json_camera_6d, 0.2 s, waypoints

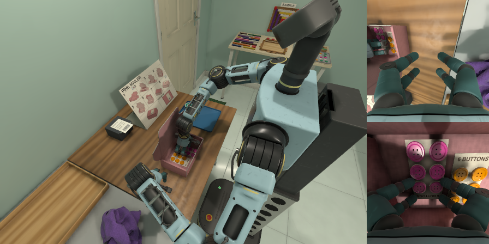R 4 163 1049, 0 69 72, -43 65 -62, 41, tips 19 -29 114, 19 28 115, -19 29 115, -19 -29 115. L -108 268 760, 15 43 89, -41 85 -34, 35, tips 19 26 131, 19 -25 131, -19 -26 131, -19 26 131. Base. Camera 1636, 0 -69 -72
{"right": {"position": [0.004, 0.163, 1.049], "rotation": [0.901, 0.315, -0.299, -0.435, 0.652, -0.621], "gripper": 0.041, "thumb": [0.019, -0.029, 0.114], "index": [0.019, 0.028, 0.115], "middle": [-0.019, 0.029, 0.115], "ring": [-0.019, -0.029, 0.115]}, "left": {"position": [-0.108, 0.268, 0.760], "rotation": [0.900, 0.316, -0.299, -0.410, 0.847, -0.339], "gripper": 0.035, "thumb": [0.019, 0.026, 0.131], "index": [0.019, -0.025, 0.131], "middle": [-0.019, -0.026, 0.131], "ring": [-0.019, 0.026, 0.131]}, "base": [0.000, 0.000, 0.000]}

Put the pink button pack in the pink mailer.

{"right": {"position": [0.004, 0.146, 1.031], "rotation": [0.901, 0.315, -0.299, -0.435, 0.652, -0.621], "gripper": 0.026, "thumb": [0.019, -0.027, 0.114], "index": [0.019, 0.025, 0.114], "middle": [-0.019, 0.026, 0.114], "ring": [-0.019, -0.026, 0.114]}, "left": {"position": [-0.108, 0.268, 0.760], "rotation": [0.900, 0.317, -0.298, -0.410, 0.848, -0.337], "gripper": 0.035, "thumb": [0.019, 0.026, 0.131], "index": [0.019, -0.025, 0.132], "middle": [-0.019, -0.026, 0.131], "ring": [-0.019, 0.026, 0.131]}, "base": [0.000, 0.000, 0.001]}
